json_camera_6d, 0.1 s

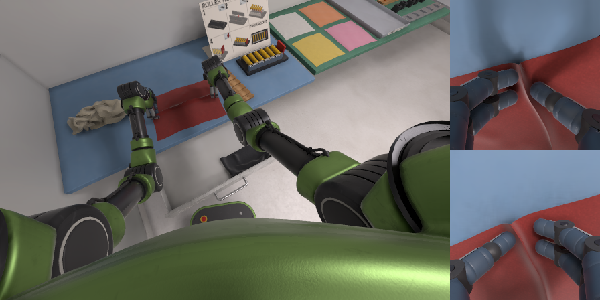R -62 -317 936, 0 42 91, 14 90 -42, 18, tips 0 -18 145, 12 17 146, -12 17 146. L -362 -189 880, 0 43 90, -3 -90 43, 11, tips 0 14 144, 12 -15 146, -12 -14 146. Base. Head -9 66. Camera 1544, 0 -41 -91
{"right": {"position": [-0.062, -0.317, 0.936], "rotation": [0.990, -0.130, 0.059, 0.142, 0.897, -0.419], "gripper": 0.018, "thumb": [0.000, -0.018, 0.145], "index": [0.012, 0.017, 0.146], "middle": [-0.012, 0.017, 0.146]}, "left": {"position": [-0.362, -0.189, 0.880], "rotation": [-1.000, 0.026, -0.009, -0.027, -0.901, 0.433], "gripper": 0.011, "thumb": [0.000, 0.014, 0.144], "index": [0.012, -0.015, 0.146], "middle": [-0.012, -0.014, 0.146]}, "base": [0.000, 0.000, 0.000], "head": [-0.149, 1.149]}

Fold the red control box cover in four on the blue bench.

{"right": {"position": [-0.062, -0.315, 0.938], "rotation": [0.990, -0.129, 0.059, 0.142, 0.895, -0.423], "gripper": 0.013, "thumb": [0.000, -0.013, 0.143], "index": [0.012, 0.014, 0.145], "middle": [-0.012, 0.014, 0.145]}, "left": {"position": [-0.362, -0.189, 0.883], "rotation": [-1.000, 0.026, -0.009, -0.027, -0.901, 0.434], "gripper": 0.014, "thumb": [0.000, 0.016, 0.145], "index": [0.012, -0.015, 0.146], "middle": [-0.012, -0.015, 0.146]}, "base": [0.000, 0.000, 0.000], "head": [-0.149, 1.149]}
